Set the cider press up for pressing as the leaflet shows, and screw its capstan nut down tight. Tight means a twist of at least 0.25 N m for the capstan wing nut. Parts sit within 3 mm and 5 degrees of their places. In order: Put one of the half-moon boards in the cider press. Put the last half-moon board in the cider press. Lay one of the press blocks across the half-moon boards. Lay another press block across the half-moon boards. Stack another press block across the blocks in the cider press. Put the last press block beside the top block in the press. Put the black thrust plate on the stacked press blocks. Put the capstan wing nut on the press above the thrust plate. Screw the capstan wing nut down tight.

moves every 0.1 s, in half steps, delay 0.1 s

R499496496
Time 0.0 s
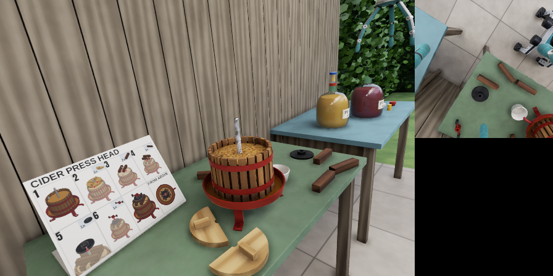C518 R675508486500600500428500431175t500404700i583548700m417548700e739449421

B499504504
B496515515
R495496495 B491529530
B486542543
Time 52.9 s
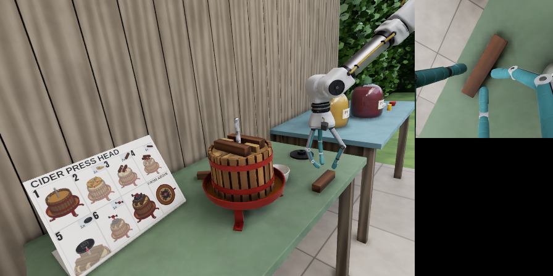C518 R595607443503600496434505575050t500465700i525515700m474515700e661476424

R500572498
R502566498
R502552498
R502530498
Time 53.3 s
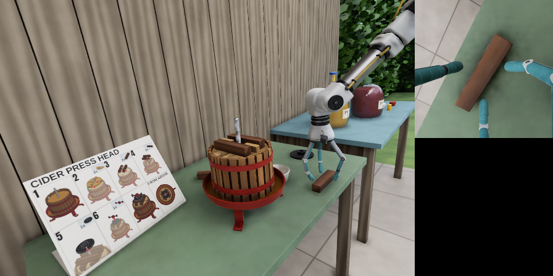C518 R595618443503600496434505575074t500457700i537522700m463521700e657483424

hold
hold
hold
hold
Rt500513500i488493500m512493500
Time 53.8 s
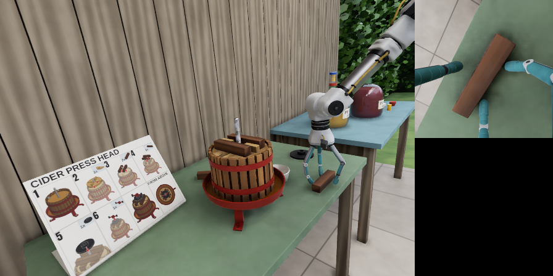C518 R595620443503600496434505575074t500457700i537522700m463521700e657484424

hold
Rt500513500i488493500m512493500
Rt500511500i491495500m509495500
hold
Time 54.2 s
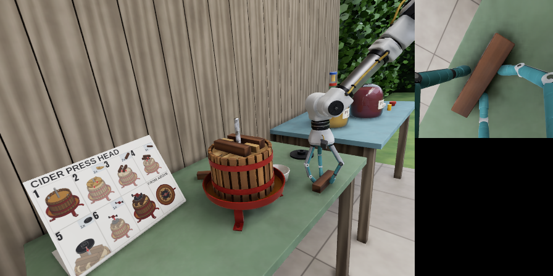C518 R595620443503600496434505575041t500473700i523514700m477514700e657484424

Rt500507499i495497499m506497499
Rt500510498i494494499m507494499
Rt500513497i493491498m508492498
Rt500516496i492489497m508489497
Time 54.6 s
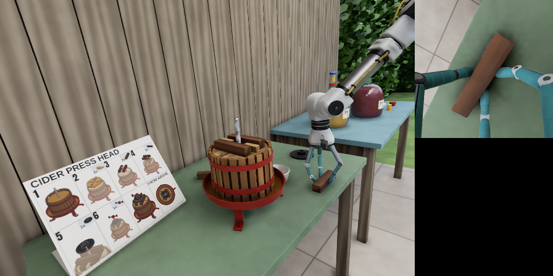C518 R595620443503600496434505575036t500475700i520513700m481513700e657484424

Rt500517495i492488496m507488496
Rt500519495i492486496m505487496
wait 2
R499478496
R499456496
R493422493500498500500
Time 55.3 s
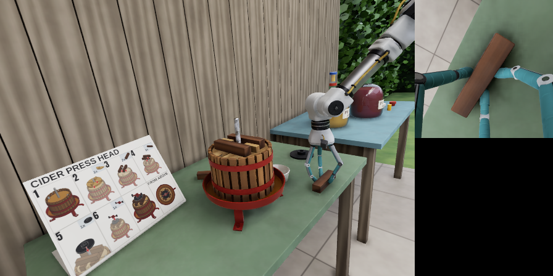C518 R595620443503600496434505575034t500475700i519513700m481512699e657484424

R482396487500496500500
R460378476500492500500
R438372465500490500500
R422372455498488500500
